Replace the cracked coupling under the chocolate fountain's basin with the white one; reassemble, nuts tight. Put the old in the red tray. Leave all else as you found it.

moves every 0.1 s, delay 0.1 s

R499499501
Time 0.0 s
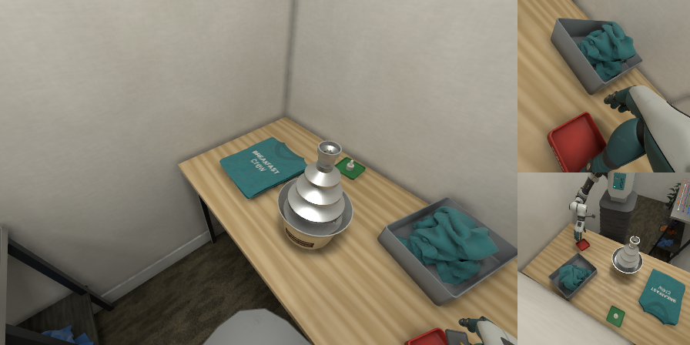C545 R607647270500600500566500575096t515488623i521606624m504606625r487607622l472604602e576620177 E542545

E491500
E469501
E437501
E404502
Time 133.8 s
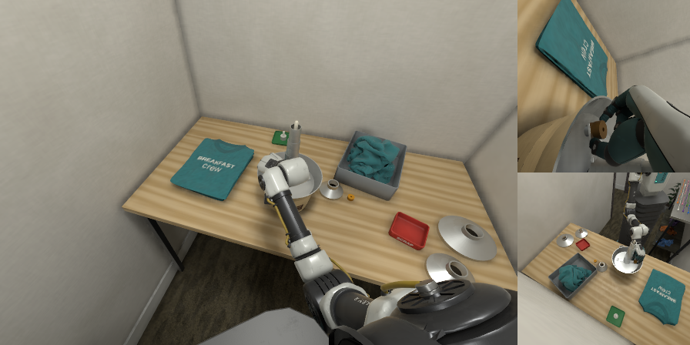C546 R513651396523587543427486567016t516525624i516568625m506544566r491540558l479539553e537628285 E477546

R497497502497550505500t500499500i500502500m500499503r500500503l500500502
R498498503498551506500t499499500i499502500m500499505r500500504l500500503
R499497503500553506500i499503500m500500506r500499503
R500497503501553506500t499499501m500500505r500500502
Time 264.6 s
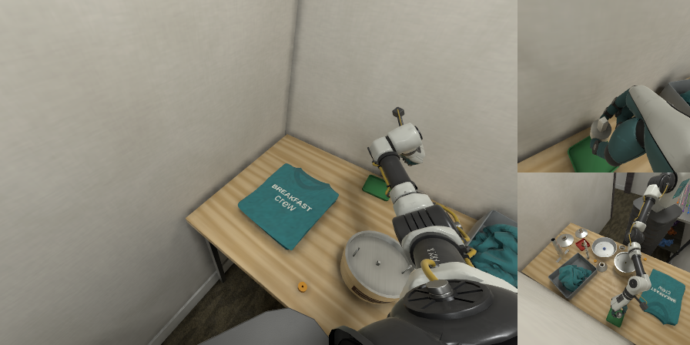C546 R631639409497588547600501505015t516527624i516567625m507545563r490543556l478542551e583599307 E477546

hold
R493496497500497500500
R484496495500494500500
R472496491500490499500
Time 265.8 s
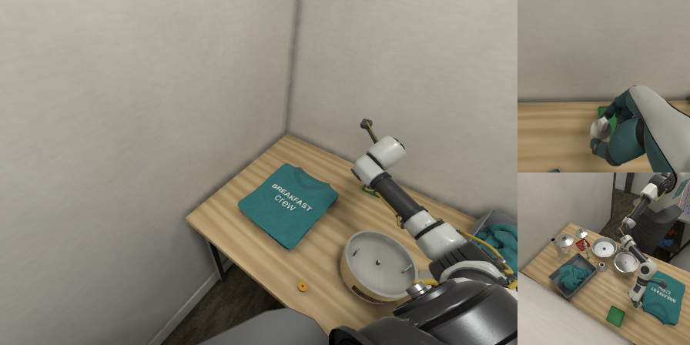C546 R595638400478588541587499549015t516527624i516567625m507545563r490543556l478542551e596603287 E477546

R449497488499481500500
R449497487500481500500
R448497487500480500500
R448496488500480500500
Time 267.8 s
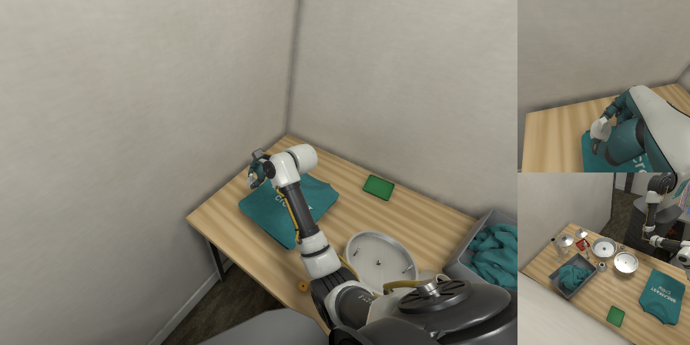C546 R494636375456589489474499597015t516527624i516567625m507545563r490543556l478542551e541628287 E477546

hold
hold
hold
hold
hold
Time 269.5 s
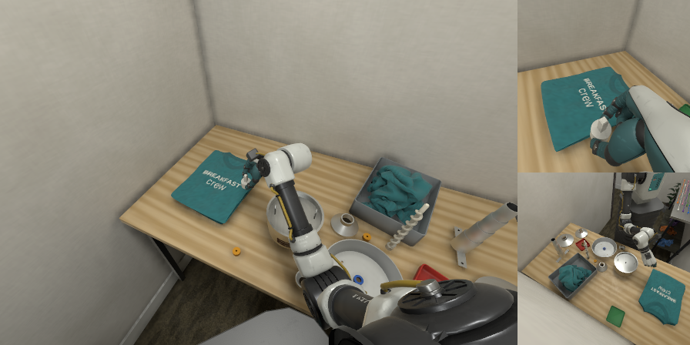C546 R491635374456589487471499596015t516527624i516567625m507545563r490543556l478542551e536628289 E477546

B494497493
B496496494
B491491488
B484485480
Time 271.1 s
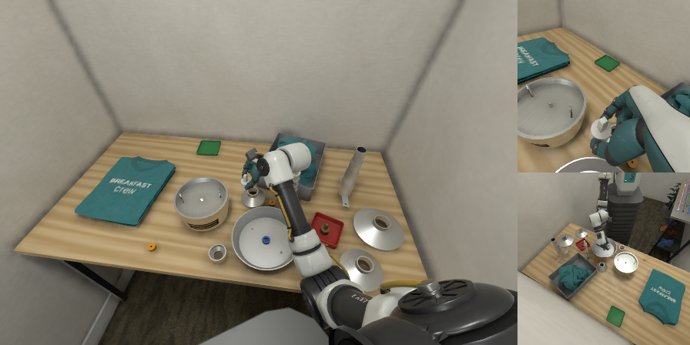C546 R491635374456589487471500596015t516527624i516567625m507545563r490543556l478542551e536628288 E477546

hold
hold
hold
R503498498
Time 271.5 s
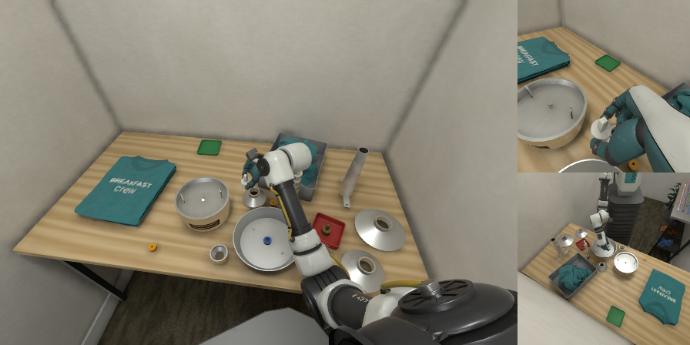C546 R492636374457589487471500596015t516527624i516567625m507545563r490543556l478542551e539628287 E477546

hold
hold
hold
R495498500500497500500
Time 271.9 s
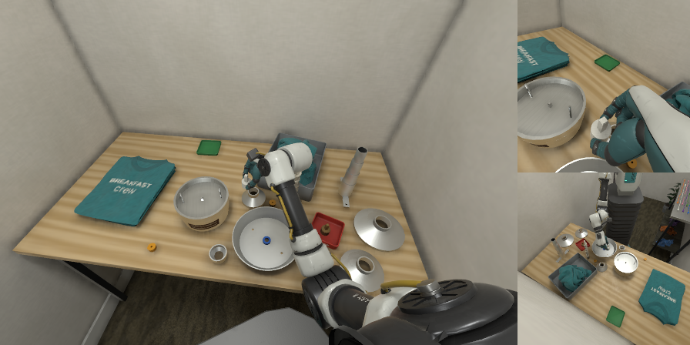C546 R492636374457589487471500596015t516527624i516567625m507545563r490543556l478542551e538628287 E477546

R491498501500494500500
R482499502500490500500
R473500503501487500500
R462503503501485500500
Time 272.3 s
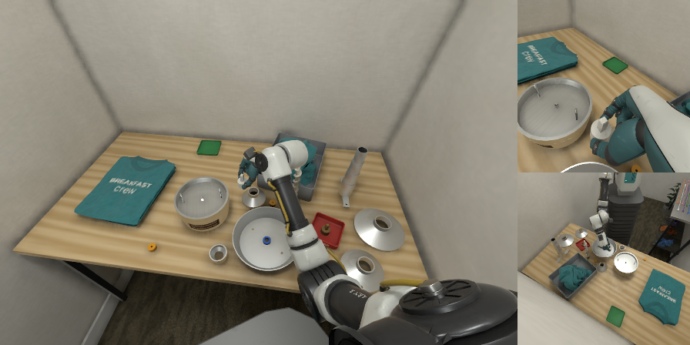C546 R487636375458589483461500592015t516527624i516567625m507545563r490543556l478542551e536626290 E477546

R454505502501485500500
R448507502500486501500
R446508503500486501500
R449510504501486500500
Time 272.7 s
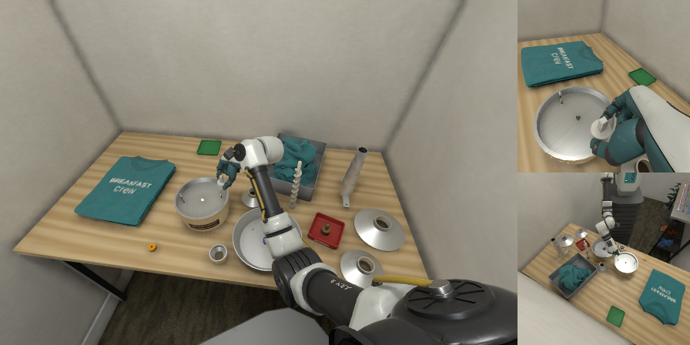C546 R466639376463589473441500581015t516527624i516567625m507545563r490543556l478542551e519619296 E477546

R453512505501486500500
R464516504501490500500
R477519502501494501500
R490522501501497501500
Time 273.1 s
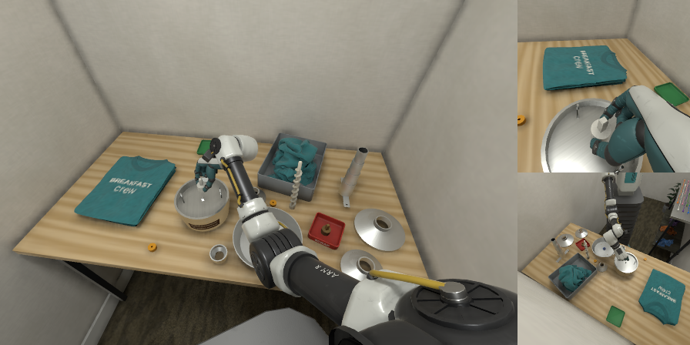C546 R451646378467589468429499571015t516527624i516567625m507545563r490543556l478542551e510612301 E477546

R497521500
R500517499
R500511499
R500505499
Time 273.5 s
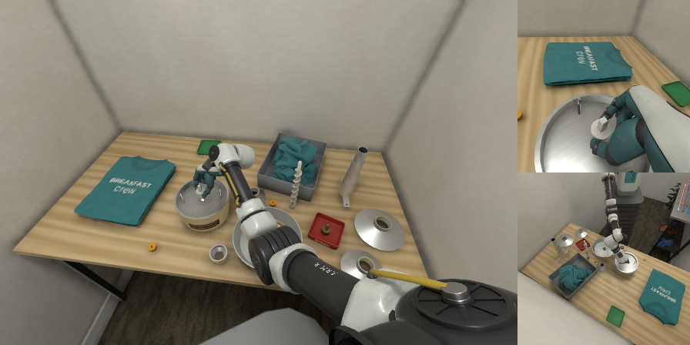C546 R450654378467589468428498570015t516527624i516567625m507545563r490543556l478542551e510611302 E477546

hold
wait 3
R499499498500499499500
R499500498
R499503498
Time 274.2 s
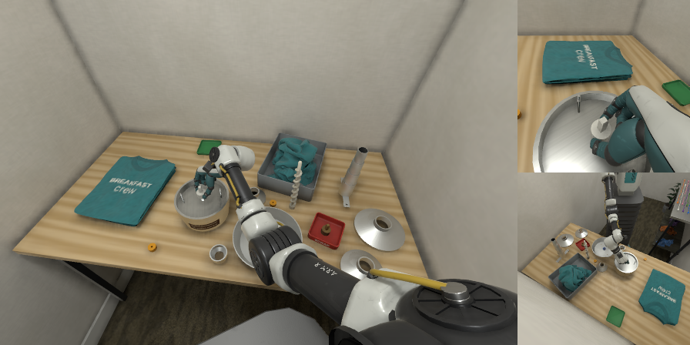C546 R450655378467589468428498570015t516527624i516567625m507545563r490543556l478542551e511611302 E477546

R499505498
R500506498
R500506499
R500504499
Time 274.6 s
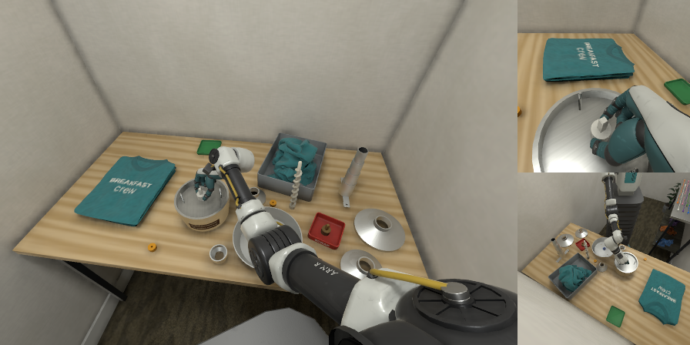C546 R450657378468589468428499569015t516527624i516567625m507545563r490543556l478542551e510611302 E477546

hold
hold
R499500499
R499503499
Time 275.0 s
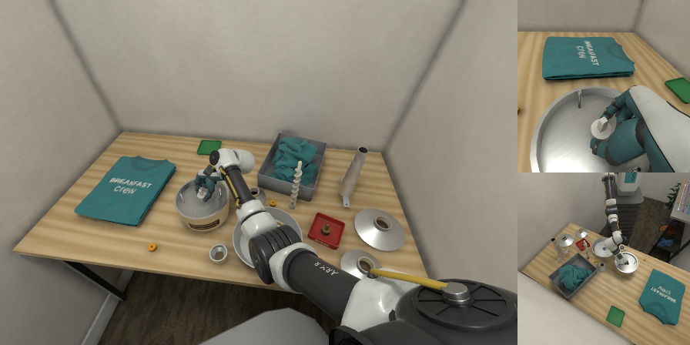C546 R450659378468589468428499569015t516527624i516567625m507545563r490543556l478542551e511611302 E477546

R500505499
R500505499
hold
hold
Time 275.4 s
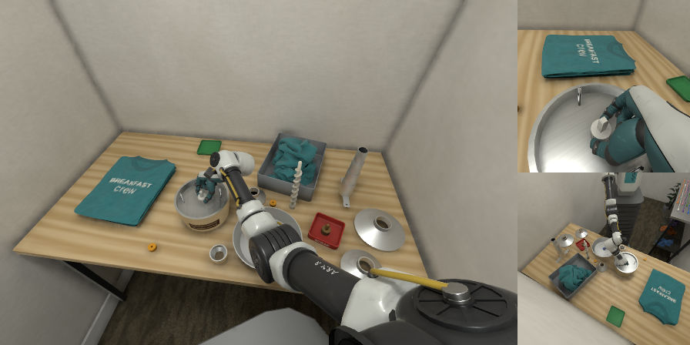C546 R450661378468589468428499569015t516527624i516567625m507545563r490543556l478542551e511611303 E477546

hold
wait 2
Rt501510498i501490498
Rt499500500i500499500
Rt500498500i500502500
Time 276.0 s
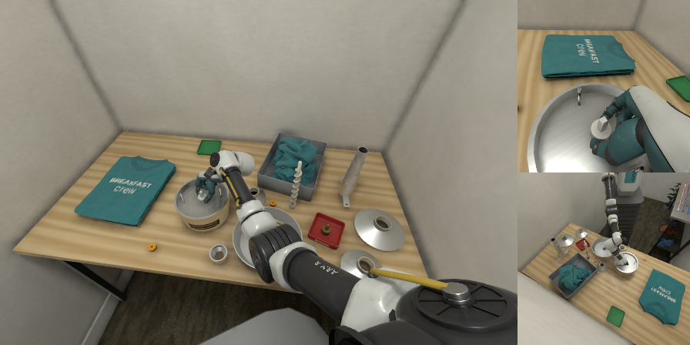C546 R450661378468589468428499569015t516527624i516567625m507545563r490543556l478542551e511611303 E477546

Rt500496500i500504500
Rt500493500i500506500m500499503r500499502l500499501
Rt500493500i500507500m500499506r500500504l501498505
Rt499495500i499504500m500500507r500499504l500499503
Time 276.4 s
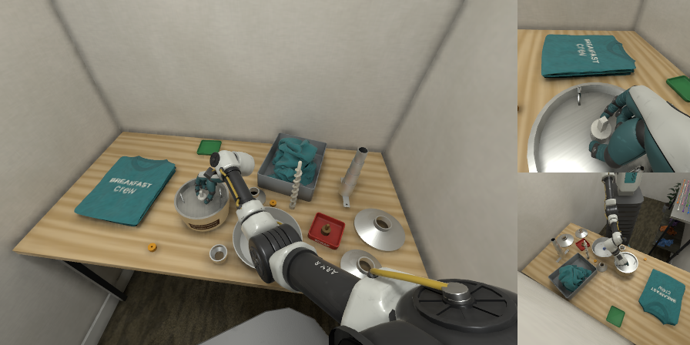C546 R450661378468589468428499569023t516521624i516573625m507544564r490542557l478541552e511611303 E477546

Rm500500506r500498506l501498506
R501495499m500500505r500498505
R502490501m500499504r500499504
R506482504r500500502l500500502
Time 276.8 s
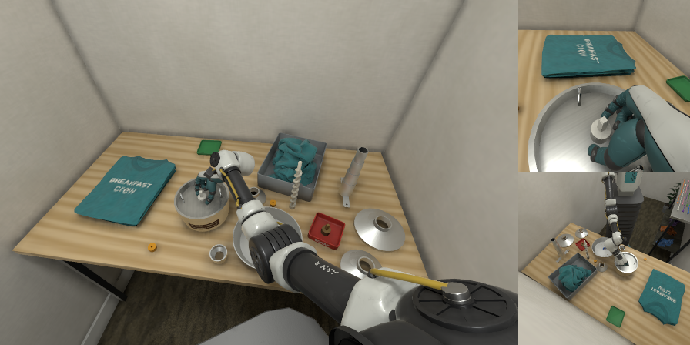C546 R451660378468589468428499569028t515517624i515576625m507544572r490541564l479539558e511611303 E477546

R509472507m500500502r500500502
R513464503501499502500
R514460496501498504500
R514461490500498505500
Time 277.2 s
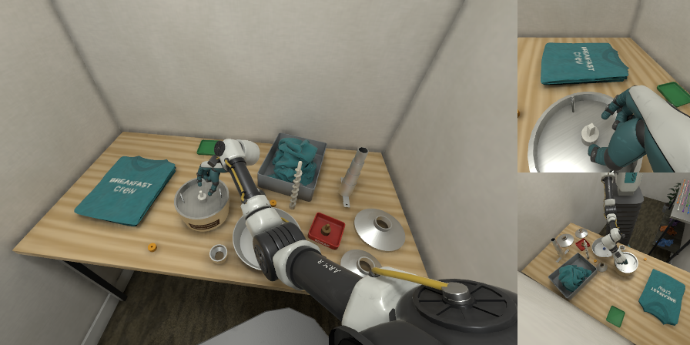C546 R455649380467589469428497569028t515517624i515576625m507544574r490540566l478539559e513611304 E477546

R511463489499497505500
R504468495498498502500
R496476507498500498500
R490483514499502496500
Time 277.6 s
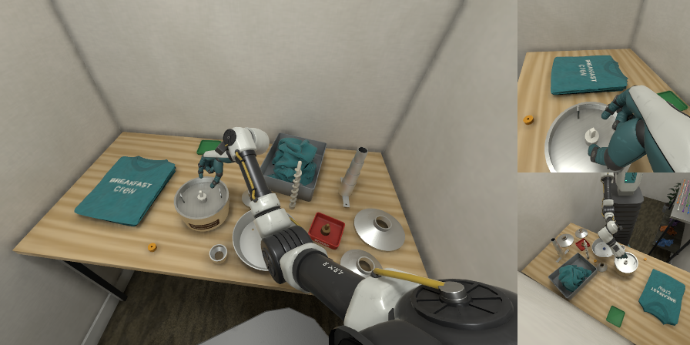C546 R458636378463587467426494567028t515517624i515576625m507544574r490540566l478539559e517613304 E477546

R490490512500502495500
R493495507501502496500
hold
hold
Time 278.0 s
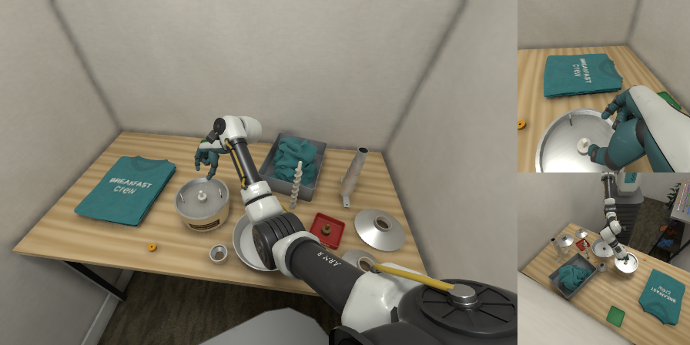C546 R455633382467589468428499569028t515517624i515576625m507544574r490540566l478539559e512607308 E477546

hold
hold
hold
hold
R499499499
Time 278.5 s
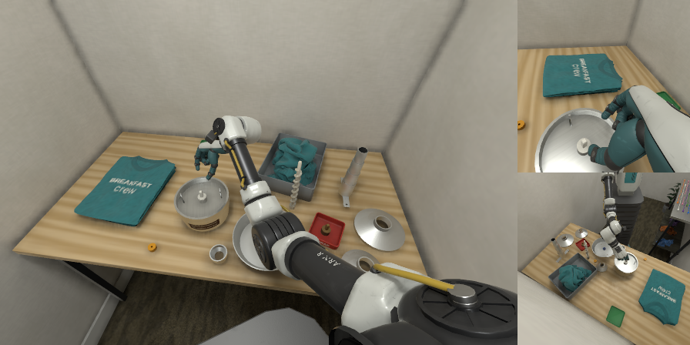C546 R455633382467589468428499569028t515517624i515576625m507544574r490540566l478539559e512607308 E477546

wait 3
Ri500501501m500500501
Rt500493501i501509501m499501511r500499505l501500501
Rt500483502i502519501m498509532r499501525l502497513
Rt500475500i504525499m497537547r497527550l499509538
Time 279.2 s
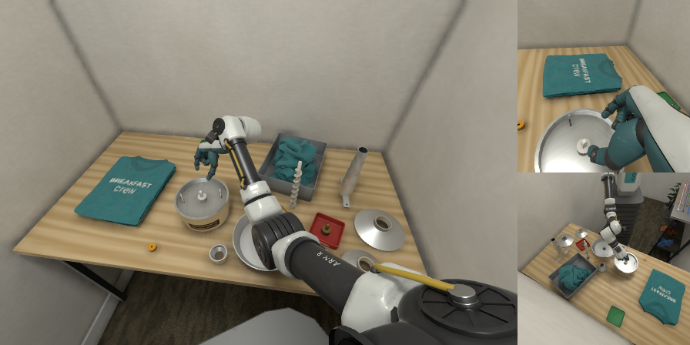C546 R455633382467589468428499569033t515514625i515581627m506543581r490540569l479539560e512607308 E477546

Rt500477498i504518498m497559538r497554549l493540547
Ri504511497m499553518r498563529l491562531
Ri503505499m501527502r500538508l494552508
Rm501511499r501517499l499528495
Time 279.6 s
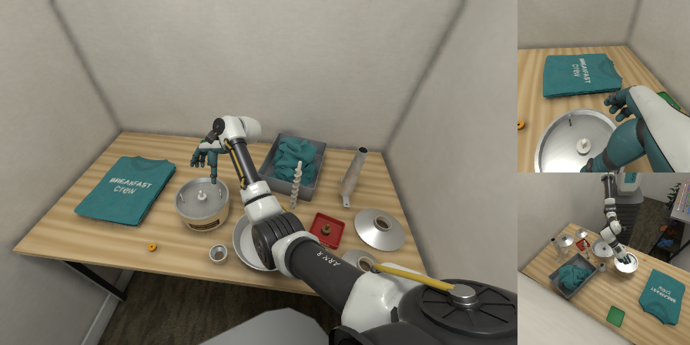C546 R455633382467589468428499569096t515489623i520604625m503600626r487595623l472585610e512607308 E477546

Rr500508499l500512494
hold
Rt500504501i500497501m500497500r500499499l500499500
R502499498500502500500t500516501i500484501m500487500r500489500l500489505
